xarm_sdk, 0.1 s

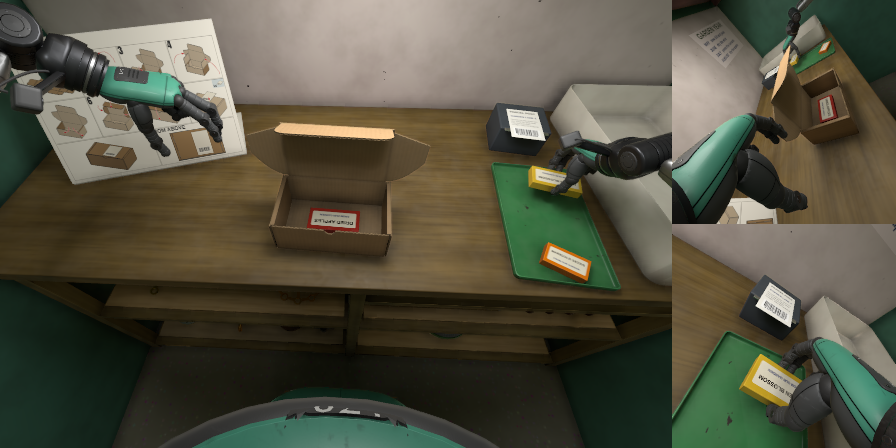R 594 -452 59, 11 2 -99, 96 -27 10, 49, tips 15 15 124, 23 79 125, 6 79 125, -10 42 56, -22 42 51. L 509 282 202, 7 -17 -98, -30 94 -18, 80, tips 15 1 125, 24 -94 126, 6 -94 126, -10 -40 66, -21 -39 59. Base. Head 3 50. Camera 107 4 539, 58 4 -82, 6 -100 0
right.set_servo_cartesian([594.0, -452.3, 59.3, 174.1, -2.9, 74.5])
right.set_gripper_position(435)
right.move_thumb(14.9, 15.0, 124.3)
right.move_index(23.4, 79.2, 125.2)
right.move_middle(6.3, 79.2, 125.1)
right.move_ring(-10.1, 42.4, 55.9)
right.move_little(-22.1, 41.6, 50.8)
left.set_servo_cartesian([508.9, 282.0, 202.3, -169.7, 0.6, -161.8])
left.set_gripper_position(707)
left.move_thumb(14.8, 0.9, 124.8)
left.move_index(23.6, -94.0, 125.6)
left.move_middle(6.3, -93.8, 125.6)
left.move_ring(-9.8, -40.2, 65.9)
left.move_little(-21.5, -39.4, 59.2)
base.move(0.0, 0.0, 0.0)
head.move(3.2, 50.4)

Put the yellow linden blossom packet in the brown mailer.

right.set_servo_cartesian([594.2, -452.0, 64.9, 174.2, -2.9, 74.6])
right.set_gripper_position(308)
right.move_thumb(15.3, 26.9, 123.4)
right.move_index(22.8, 74.2, 124.5)
right.move_middle(6.2, 74.2, 124.1)
right.move_ring(-10.6, 42.0, 56.4)
right.move_little(-21.6, 41.7, 51.0)
left.set_servo_cartesian([509.1, 281.9, 202.0, -169.7, 0.6, -161.8])
left.set_gripper_position(705)
left.move_thumb(14.9, 0.8, 124.8)
left.move_index(23.6, -93.9, 125.5)
left.move_middle(6.3, -93.9, 125.7)
left.move_ring(-9.9, -40.3, 66.1)
left.move_little(-21.0, -39.5, 59.4)
base.move(0.0, 0.1, 0.0)
